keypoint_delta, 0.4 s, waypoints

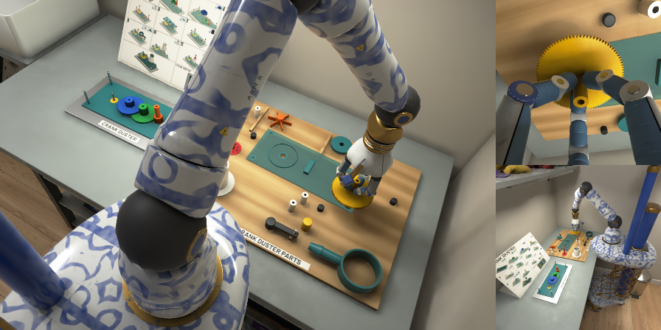R 294 682 479, 2 100 0, -30 0 95, 9, tips 0 -10 147, 11 7 147, -13 7 147. Base. Camera 785, 6 79 61, 100 -7 0

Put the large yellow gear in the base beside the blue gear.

R413479544493501509499501491t500505497i493495497m505498498 B500500500
